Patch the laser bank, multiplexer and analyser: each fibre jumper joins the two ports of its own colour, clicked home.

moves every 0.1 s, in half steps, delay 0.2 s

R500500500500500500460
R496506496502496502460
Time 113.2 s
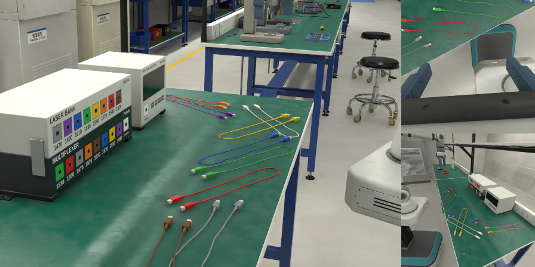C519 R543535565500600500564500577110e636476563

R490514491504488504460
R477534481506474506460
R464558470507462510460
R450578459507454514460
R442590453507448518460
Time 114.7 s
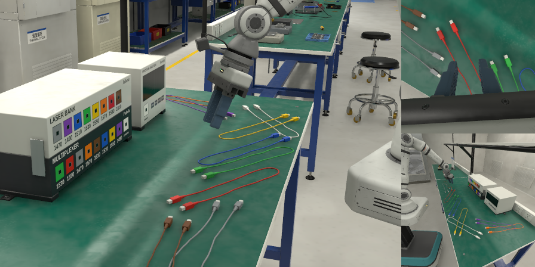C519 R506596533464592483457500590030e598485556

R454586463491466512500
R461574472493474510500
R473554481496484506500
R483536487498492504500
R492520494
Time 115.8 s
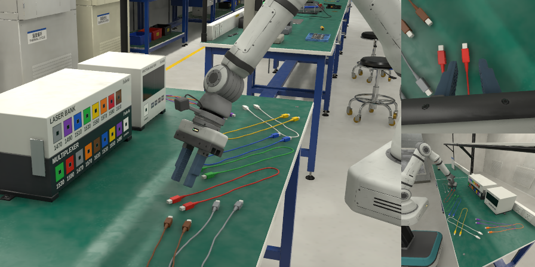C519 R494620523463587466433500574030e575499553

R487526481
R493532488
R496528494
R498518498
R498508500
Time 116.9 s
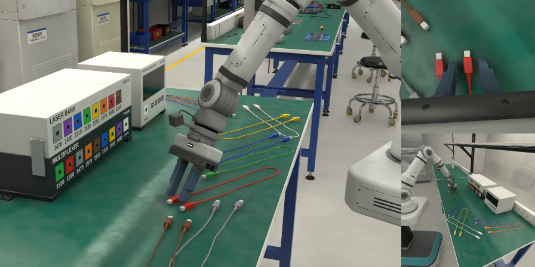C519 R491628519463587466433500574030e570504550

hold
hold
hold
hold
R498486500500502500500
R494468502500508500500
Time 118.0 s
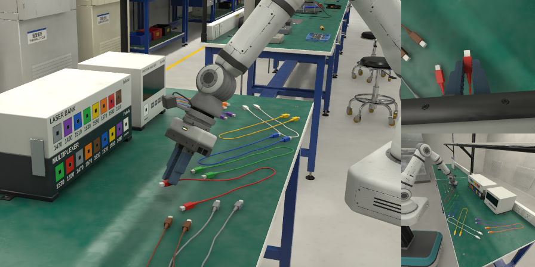C519 R485616521457587474448500585012e575500550

R447474515498542500500
R441482517500544500500
R433486518500546500500
R421490524500552500500
R404500529500558500500
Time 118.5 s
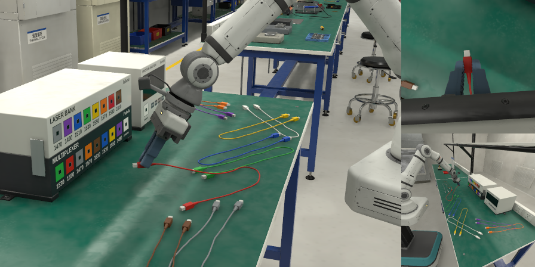C519 R470609525451587493485500599012e571503547

R398512531500556500500
R412524527500542500500
R435526523500526500500
R459522514500512502500
R478516507500504502500
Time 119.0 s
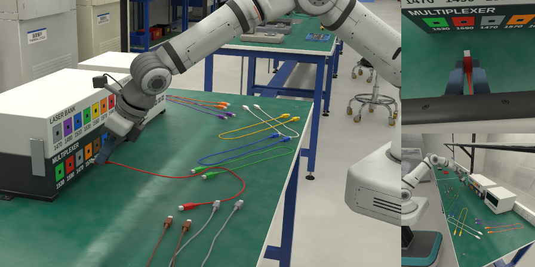C519 R446613532453587513526499596012e556522544

hold
R498502500
hold
hold
R494498498502502500500
R488498495
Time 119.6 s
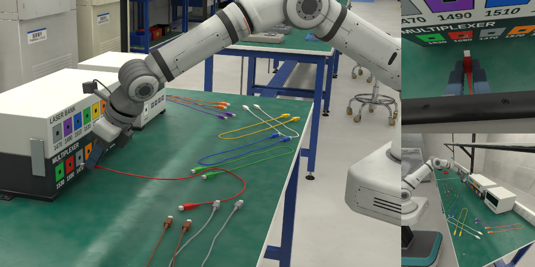C519 R443615533452587514528500596012e553526544

R482502497
R478502501
R478500503
R482500503
R486498503
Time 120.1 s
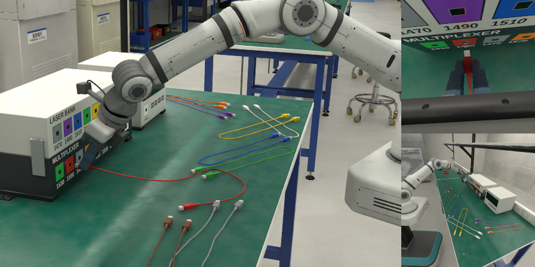C519 R439615533453587515529499596012e551531543

R490498503
hold
hold
R490500503
R482500505
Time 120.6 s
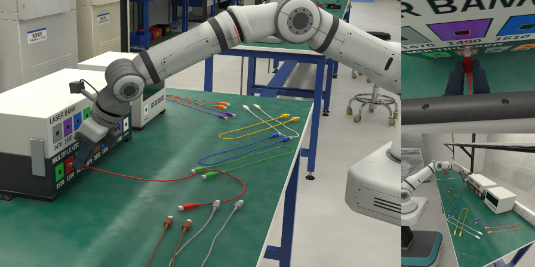C519 R437615533453587515529499596012e549533544

R478502507
R474502509
R476504509
hold
R490502503
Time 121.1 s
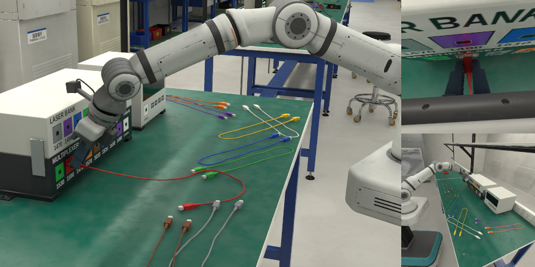C519 R435615534455588515529498596012e548537544

R496500502
R500500500
R502498500
hold
R502498500500502500500
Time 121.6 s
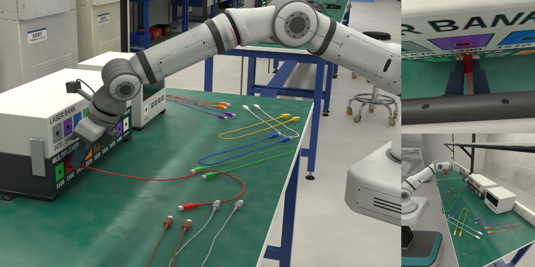C519 R435615534453587515529499596012e549535544

hold
hold
R502498500500500500517
hold
hold
hold
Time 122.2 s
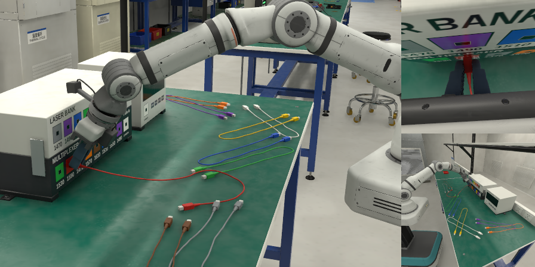C519 R435615534453587515529499596016e549535544

hold
hold
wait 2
R506486498500498500500
R516470497500494500500
R534446502500482500500
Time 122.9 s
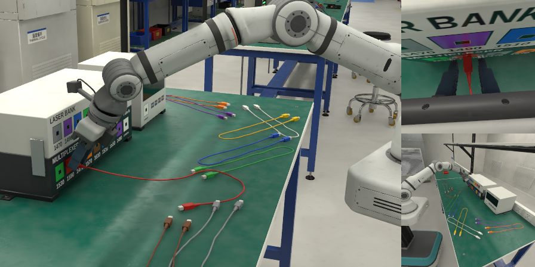C519 R435614534453587515529499596029e549533544

R552434509500470500500
R573446524500456502500
R590472537500446500500
R602492543500446500500
R610502542500452500500
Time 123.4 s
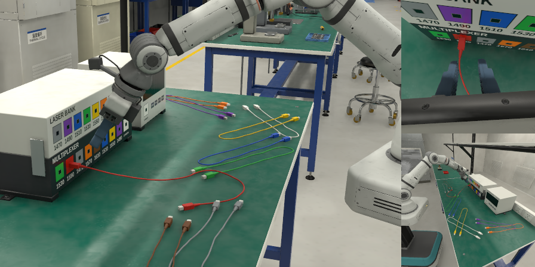C519 R451602538450587499497499600029e563510552

R618510540500458498500
R622516539500462498500
R624520535500466498500
R624522533500468498500
R623530531500470498500
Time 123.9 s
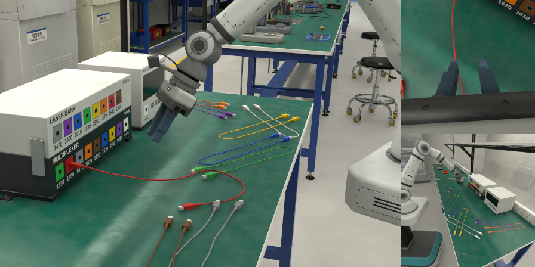C519 R483604549454586480459499591029e581494562

R619538526500472498500
R599546517500476498500
R572552510500480498500
R542550504500488498500
R518540501500494498500
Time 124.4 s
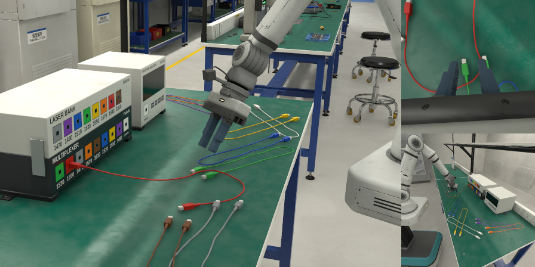C519 R511614555460586470439500580029e589489568

R504524498
hold
hold
R500500498500500500491
R492506496
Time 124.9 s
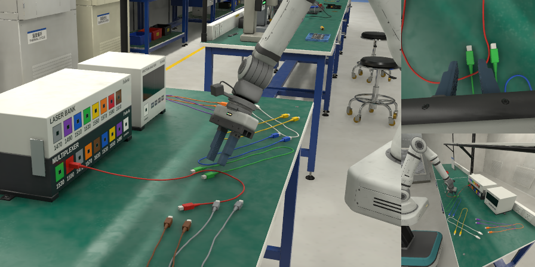C519 R513620555461587469437500578029e586491569

R484514493
R484526493500498500500
R490532495
R494526498
R498516500
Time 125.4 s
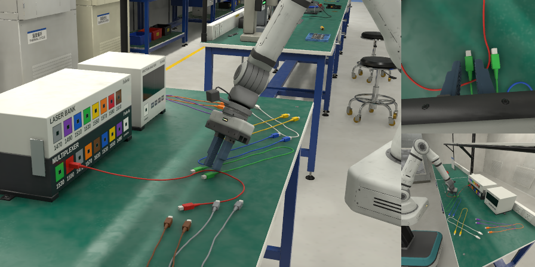C519 R510625554461587468437500577020e580495568

R500508500
hold
hold
R500498500500500500481
hold
hold
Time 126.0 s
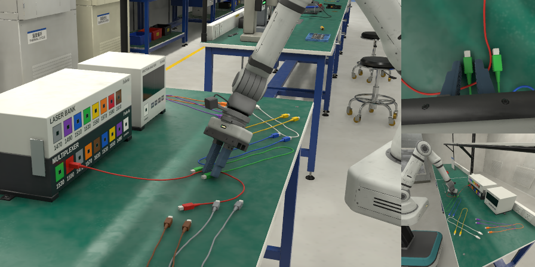C519 R510627554461587468437500577020e578496568

hold
hold
hold
R500486500500502500500
R494470498500504500500
R480450491500508500500
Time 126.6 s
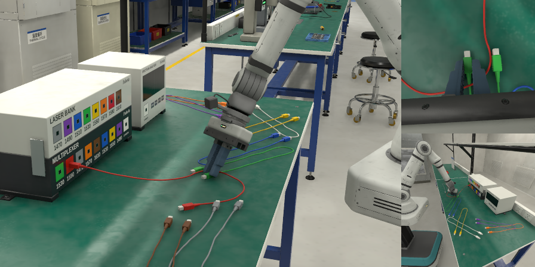C519 R510627554461587468437500578012e579495568

R461436484500514500500
R435434475500520502500
R416442465500524502500
R404454461500528500500
R400464457498530500500
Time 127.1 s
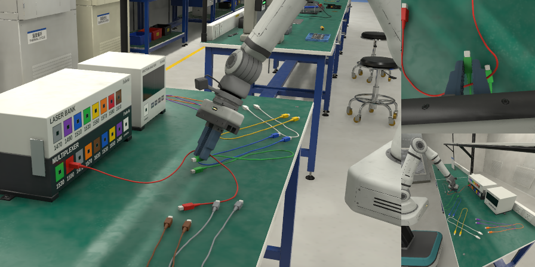C519 R499613549457587474447500585012e584492563

R400474457498530502500
R402480455500530502500
R402484451500534500500
R405488447498538500500
R409494443498544500500
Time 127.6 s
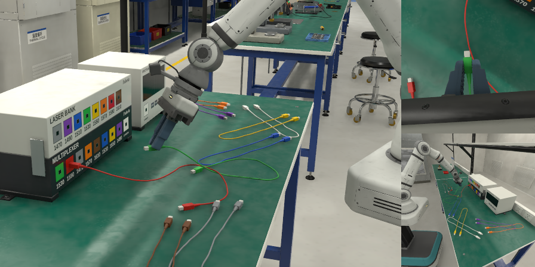C519 R473605537452587486472500596012e573500554

R413498439500548500500
R417512445500552502500
R420532456500552502500
R431544476500538502500
R444544497500520502500
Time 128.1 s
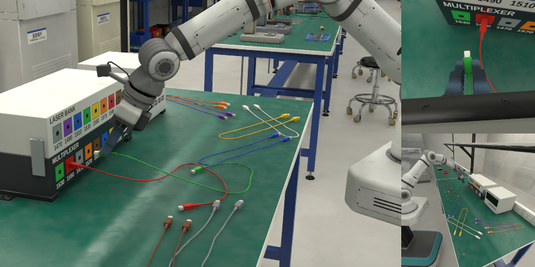C519 R449605522451587508515500599012e557521540

R462532506
R476520507
R490510503
R498502502
hold
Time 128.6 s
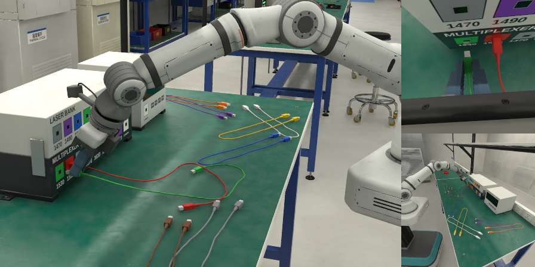C519 R437615521452587514528500596012e550535538

hold
R496500502500502498500
R492500504
R488500503
R488498503
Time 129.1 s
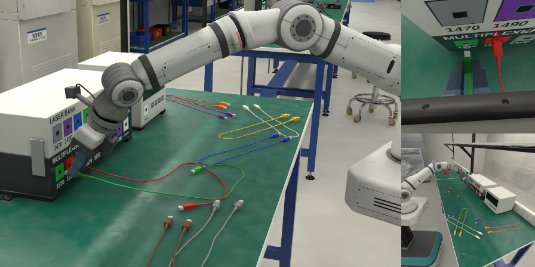C519 R436615522453587515529499596012e549537538

R490498503
R490500503
R490500503
R488500503
R486500505
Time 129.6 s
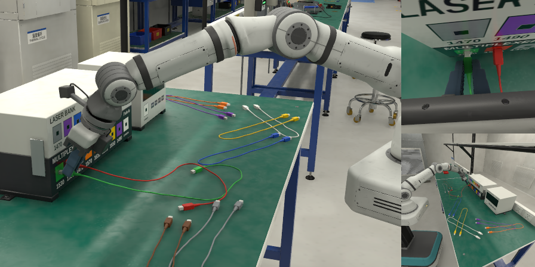C519 R433615522453587515529499596012e547541538

R484502505
R480502507
R480504507
R482504507
R484504505
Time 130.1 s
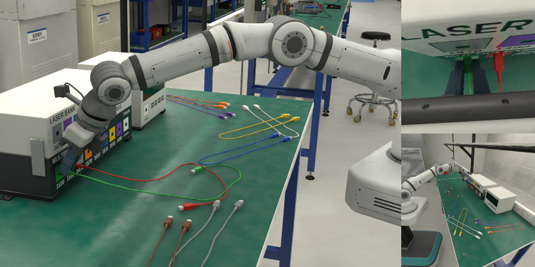C519 R432615523454588515529499596012e546545539

R490502503
R496500502
R500500500
R502500500
hold
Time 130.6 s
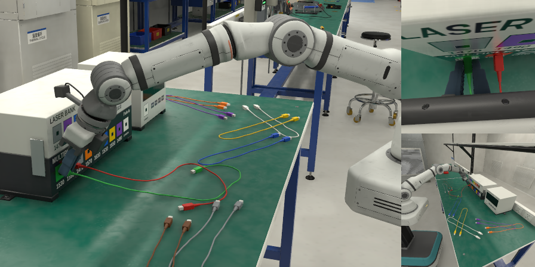C519 R432615523453587514529499596012e546543539

R502498500
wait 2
R502498500500502500517
hold
R502498500500500500500
hold
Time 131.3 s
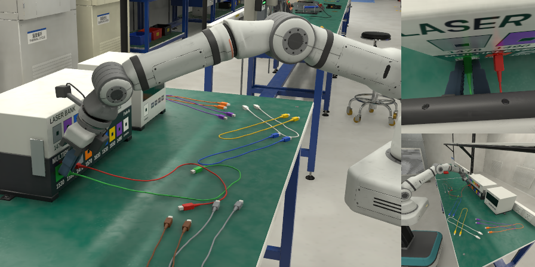C519 R432615523453587515529500596018e547542539

hold
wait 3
R508488496500504500500
R519476489500512500500
R541468474500526500500
R562468461500544500500
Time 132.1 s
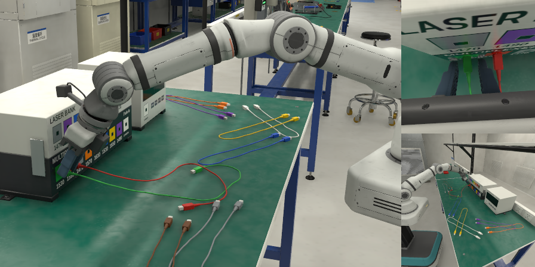C519 R433613522453587516531500595029e548540538

R581472446500558500500
R591482441500568500500
R593496437500572500500
R591504437500572500500
R591512439500572498500
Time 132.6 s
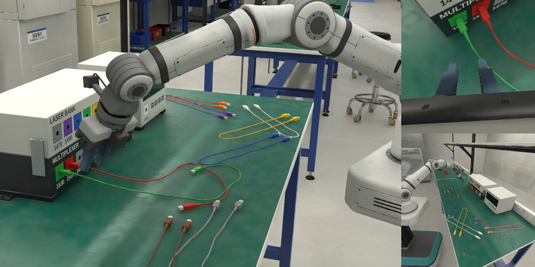C519 R453606510465587536572500569029e555533525

R591518441500572498500
R589528443500572498500
R585534444500568498500
R572540458500558498500
R558542471500544500500
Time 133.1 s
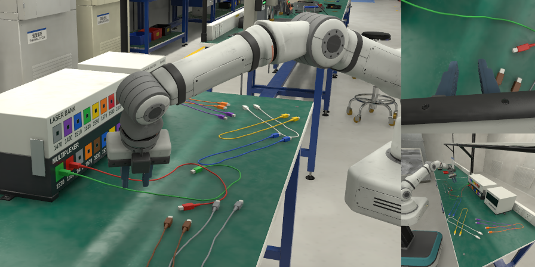C519 R477611494495587550600501510029e557544513

R535536486500526500500
R518528497500512498500
R506516502
hold
hold
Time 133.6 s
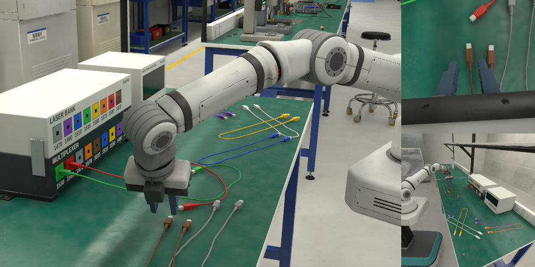C519 R488620489509586549598500481029e557548510

R501506510
R505514520
R507522520
R503530514
R502528508
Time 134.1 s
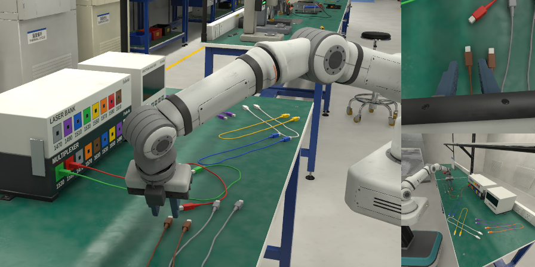C519 R488622492510586549598500481029e557545512

R502518504
R500506500
hold
R500500500
R500500500500500500472
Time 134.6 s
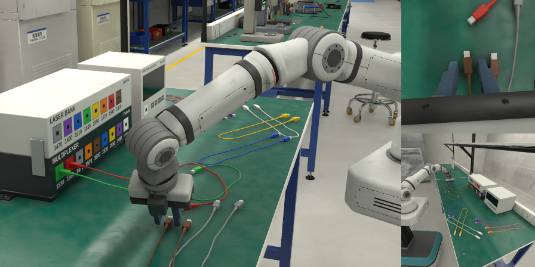C519 R489627493510586549598500481029e557546512

hold
hold
hold
hold
hold
hold
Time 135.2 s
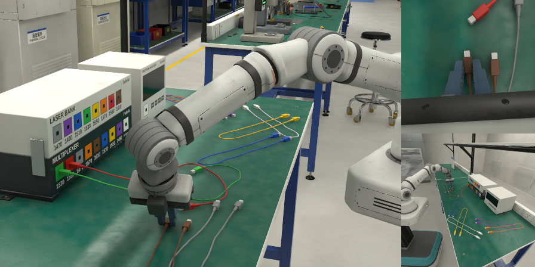C519 R489627493510586549598500481012e557546512

hold
R500486504500496500500
R497470510500490500500
R488452531500476500500
R477444557500460500500
R468444582500446500500
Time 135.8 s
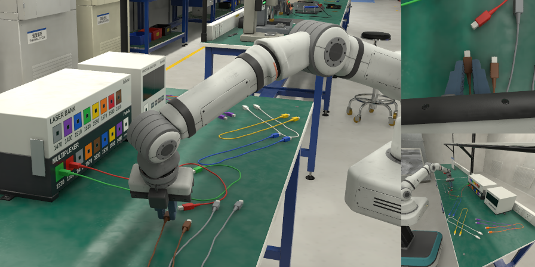C519 R487622496505586550600500491012e558540514

R461452600500438502500
R456464608500434500500
R454472610500434500500
R452480610500434500500
R450484608500436500500
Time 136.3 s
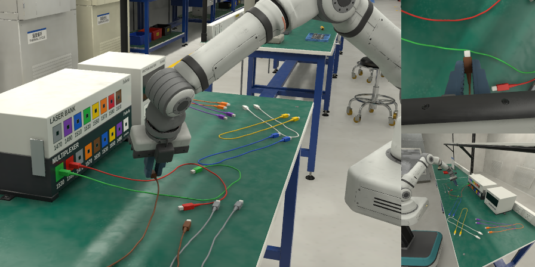C519 R476610523477587544589500546012e564516530

R448492607500438500500
R444498605500440502500
R443504601500442502500
R441512593500448500500
R444520575502460500500
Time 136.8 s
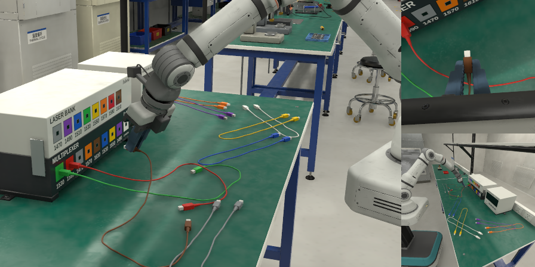C519 R462609551457587524549500587012e565509551

R453524556502472502500
R466520532502484502500
R477514517500494500500
R490508505
R498502500
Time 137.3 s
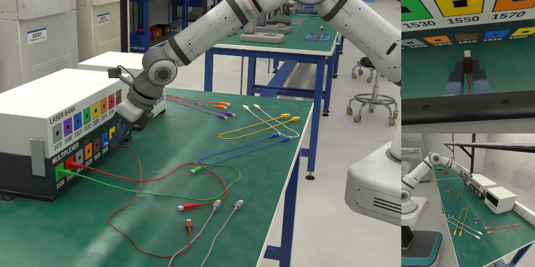C519 R450614564452587514528500596012e558516560

hold
hold
R494500502500498500500
R488500503
R486500505
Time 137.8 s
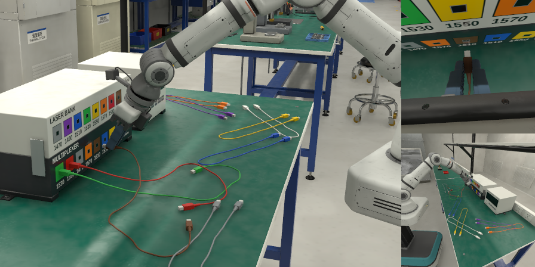C519 R450615565452587514528500596012e557517560

R488500503
R490500503502500500500
R490500503
R488500503
R488500503
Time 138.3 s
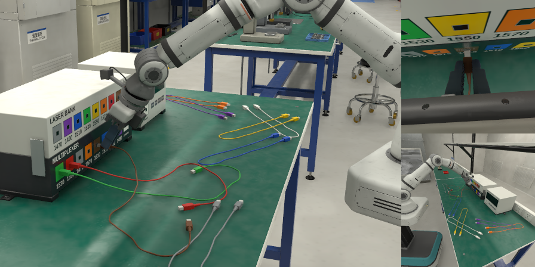C519 R446615566452587514528499596012e555519560

R486500505
R484500505
R480502507
R482502507
hold
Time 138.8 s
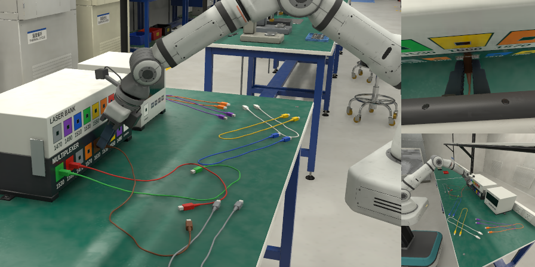C519 R444615566453587514528499596012e554522561

hold
R490502503
R496500502
R500500500
R502498500
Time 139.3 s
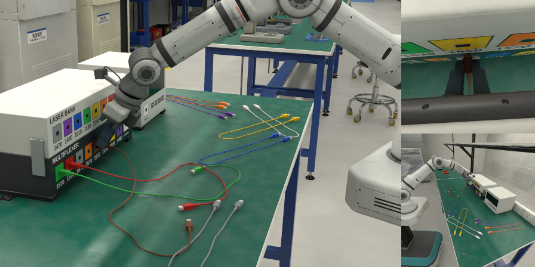C519 R444615566453587514528499596012e554522561

hold
R502498500
hold
hold
R502498500500500500517
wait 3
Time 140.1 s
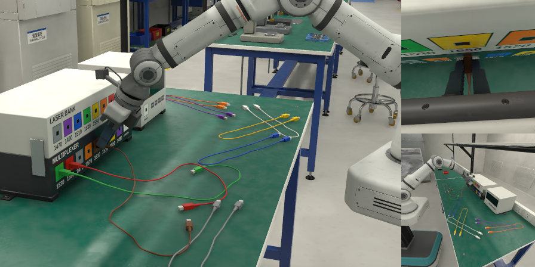C519 R444615566452587514528499596017e554521561

hold
hold
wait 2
R510490501500504500500
R524478505500512500500
R549470517500526500500
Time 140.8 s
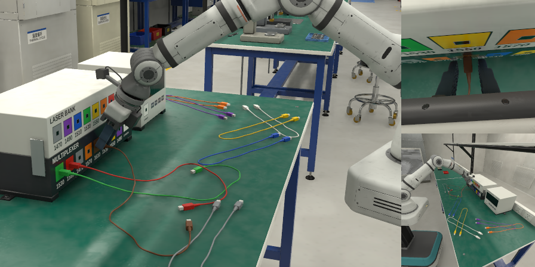C519 R445614566453587515529499596029e555520561

R575472528500540500500
R594476541500552500500
R607482552500560500500
R611488556500562500500
R611492558500562498500
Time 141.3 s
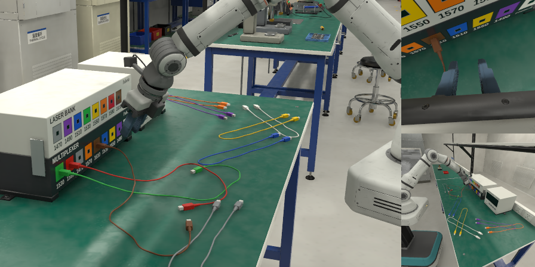C519 R465607575461586532563500577029e566506560

R611498560500562498500
R613502562500562500500
R613502562500562500500
R611504562500562498500
R611506562500562498500
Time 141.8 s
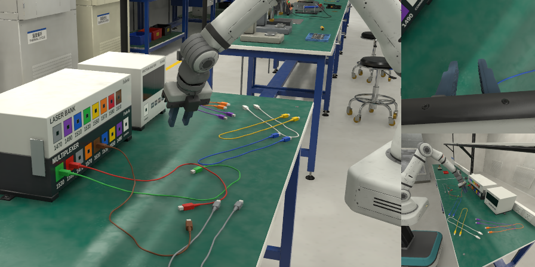C519 R495607592484586548595501531029e577497563

R611510562498562498500
R611510562498560498500
R609514564500560498500
R609516564500560498500
R609518562500558498500
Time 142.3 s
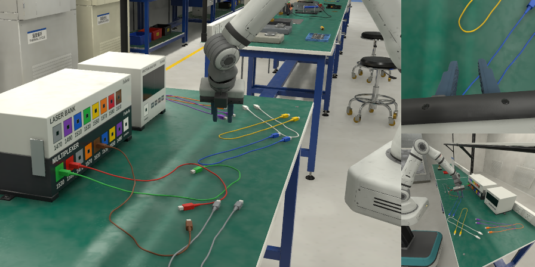C519 R525609609512587548597500475029e583493571

R605522560500556500500
R597526557500552500500
R581528550500542498500
R564528537500532498500
R541526524502520500500
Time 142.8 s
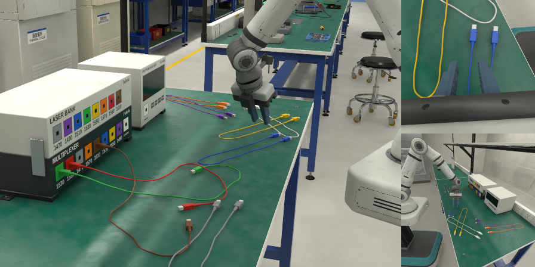C519 R551616625534587537574500433029e586493583

R521520513502510500500
R508510504
hold
hold
hold
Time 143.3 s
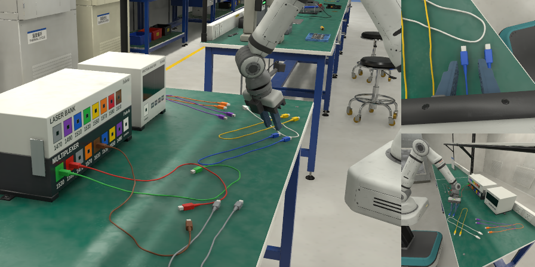C519 R557620628537586534567500425029e586494586

R503506510
R507514518
R507526518500502500500
R505532512
R504526506
R502516502
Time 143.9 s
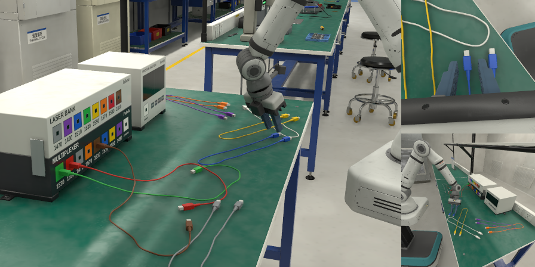C519 R558624631538586533566500425029e583497590

hold
R500502500
R500500500500500500472
hold
hold
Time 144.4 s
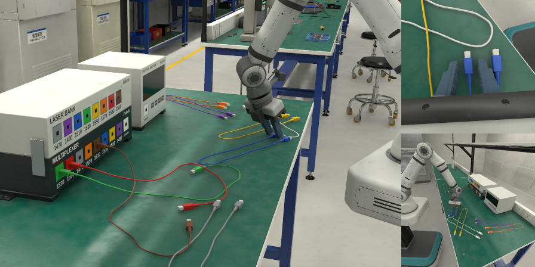C519 R559627632538586534566500425029e582498591

hold
hold
hold
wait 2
R496488496500494500500
R488474491500488500500
